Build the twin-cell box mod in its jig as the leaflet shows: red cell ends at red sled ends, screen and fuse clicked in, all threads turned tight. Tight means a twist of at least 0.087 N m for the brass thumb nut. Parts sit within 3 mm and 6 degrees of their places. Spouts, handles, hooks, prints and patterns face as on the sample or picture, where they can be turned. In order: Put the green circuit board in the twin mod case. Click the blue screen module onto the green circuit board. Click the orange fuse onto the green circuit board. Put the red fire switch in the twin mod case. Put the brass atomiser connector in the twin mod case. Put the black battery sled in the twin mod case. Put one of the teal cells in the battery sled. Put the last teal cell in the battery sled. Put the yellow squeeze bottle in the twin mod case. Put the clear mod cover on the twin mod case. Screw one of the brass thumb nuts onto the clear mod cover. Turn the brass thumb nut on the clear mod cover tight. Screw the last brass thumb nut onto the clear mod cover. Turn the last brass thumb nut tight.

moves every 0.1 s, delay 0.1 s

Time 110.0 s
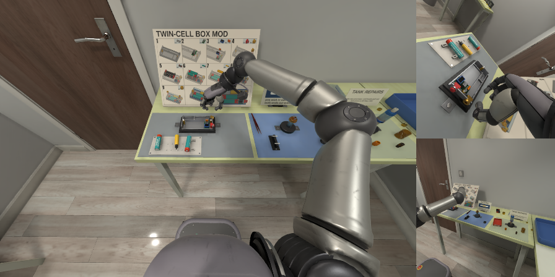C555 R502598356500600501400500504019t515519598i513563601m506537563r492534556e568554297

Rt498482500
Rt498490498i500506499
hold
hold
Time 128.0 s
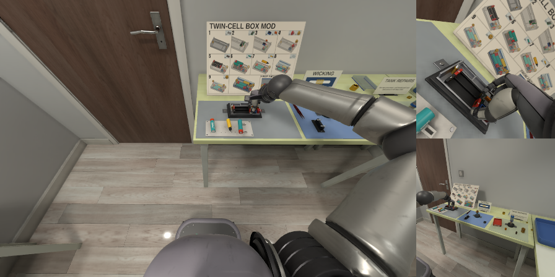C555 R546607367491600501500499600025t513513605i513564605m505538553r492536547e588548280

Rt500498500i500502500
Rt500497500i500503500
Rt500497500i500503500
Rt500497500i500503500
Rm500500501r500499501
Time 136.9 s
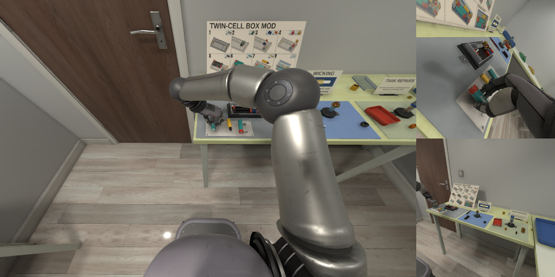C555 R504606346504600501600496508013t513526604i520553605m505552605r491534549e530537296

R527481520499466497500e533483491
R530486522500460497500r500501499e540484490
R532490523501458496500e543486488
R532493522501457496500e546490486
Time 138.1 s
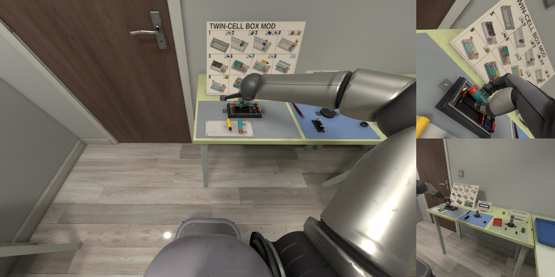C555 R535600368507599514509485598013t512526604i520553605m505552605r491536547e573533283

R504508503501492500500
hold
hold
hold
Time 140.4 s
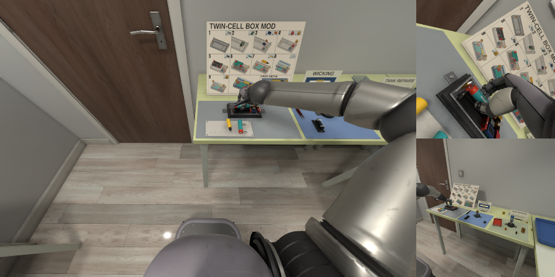C555 R536605369503599516493484598013t512526604i519552605m505552605r491536547e578538283

hold
hold
hold
Rt501510497i500495499m500494498
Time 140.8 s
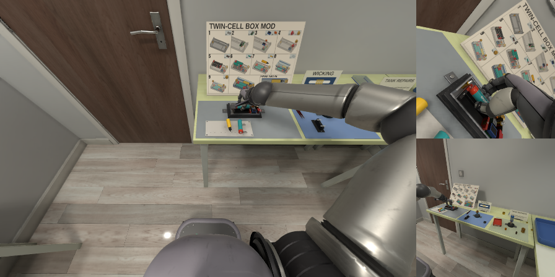C555 R536606369500599516493484598013t512526604i520553605m505552605r491536547e579539282

Rt500503499i500498499m500498499
Rt500499500i500501500m500501500
Rt500498500i500502500m500502500
Rt500497500i500504500m500503500
Rm500503500
Ri500502500m500503500r500500501
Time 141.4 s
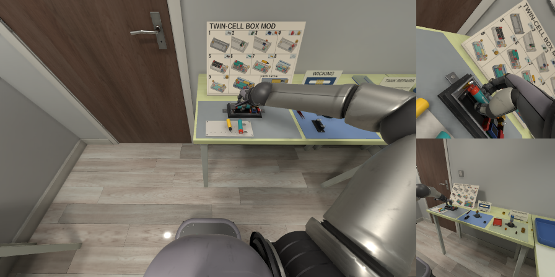C555 R535606369500599516493484598018t511524604i520555605m505554605r491536547e579539282

Ri499500500r500499502
R500498500t501499500i500499500r500499503
R500491500i500500501r500499504
R499484500500502500500i501501500r500499505
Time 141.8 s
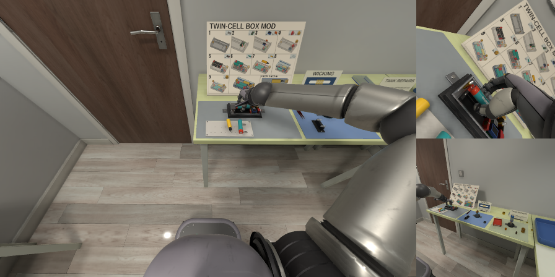C555 R535606369500599516493484598021t511522604i519556605m505557605r491535549e579539282

R498481499498512500500r500499504
R496483500496523500500r500500503
R495489500495533500500r500500502e472488512
R495494501495538501500
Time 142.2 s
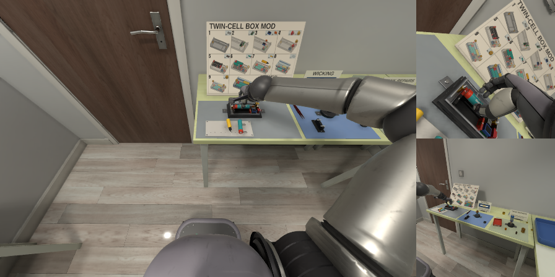C555 R535601369501599514504486599022t512522604i520557605m505557605r492534554e576536282

R496498500495541502500
R496498500495541503500
R496498500495541503500
R496498500495541504500e465507519
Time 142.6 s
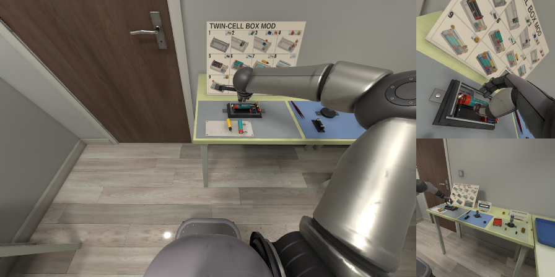C555 R534600369504600506549493587023t512522604i520557605m505557605r492534555e564533288

R496499500496541504500e468511519
R496499500497541505500
R497499500497541505500
R497500499498541505500
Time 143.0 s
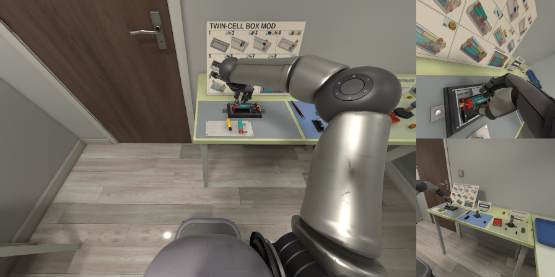C555 R533600369500600500584500554023t512522604i520557605m505557605r492534555e553536294

R497502499499538505500
R497505499499534505500
R498509499500523504500
R499512499
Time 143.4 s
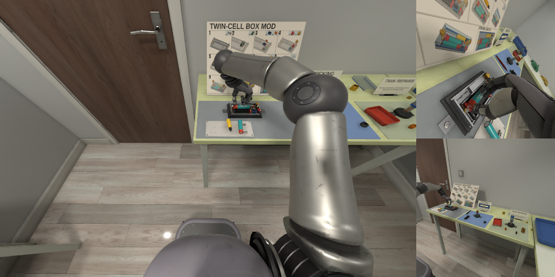C555 R532601369493600500599507510023t512522604i520557605m505557605r492534555e544542299

R499513499e502509504
R499513500m501501500
R499514500
R499513500
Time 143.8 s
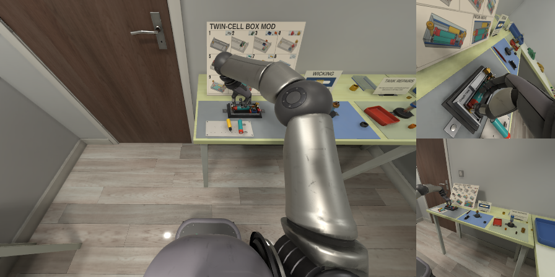C555 R532604369491600501600509499020t512523604i520557605m505556605r492534555e543545301

R498513500499499500500t501498500i499501501
Rt501497501m500503502
Ri499503502
Rm501505503
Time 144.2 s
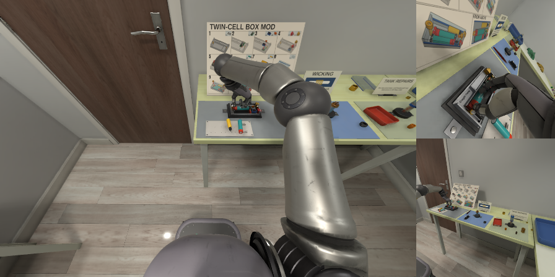C555 R533605370492600502600508499020t513523604i521555604m505555603r492534555e543546302

Ri499504502
Rm501506503
R497512499i498505502m501506504
R497507499m501507504
R498501499t500496500
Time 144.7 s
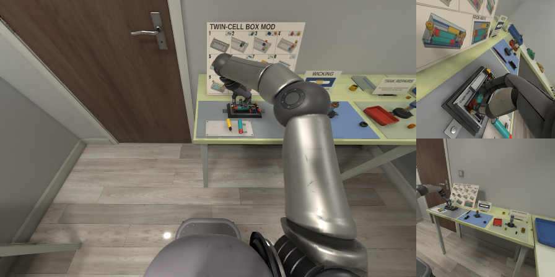C555 R533604370493600502600507499020t513523605i520555605m505555604r492534555e543546302

R498494499498499500500i498505501
R498486498499500498500m502506502
R498482496500500495500t499495501i499503500
R498481494500500493500i501499499m500499499
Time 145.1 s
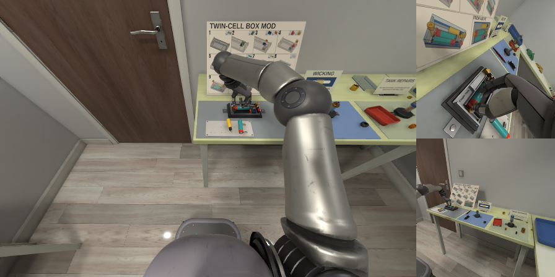C555 R532603369493600500600507499025t513522604i519560607m506560607r492534555e542544300

R498487495500500493500t500501500i501497499m499496498
Ri501497499
hold
Rt500502500
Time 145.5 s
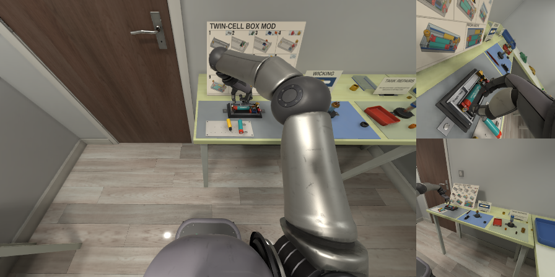C555 R532598368500600500600500499026t513520605i519558606m506558606r492534555e539542300

R500499499
hold
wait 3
R499500490t500497500i500502500m500502500
R499501480500501500500
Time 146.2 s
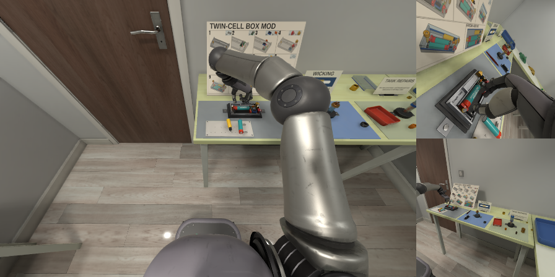C555 R532598368501600500600499499023t513522605i520557605m506558605r492534555e539542299

R499503465500502499500e522479487
R499506454500503499500e525477484
R500509447500503498500e526477482
R500512447e522480483
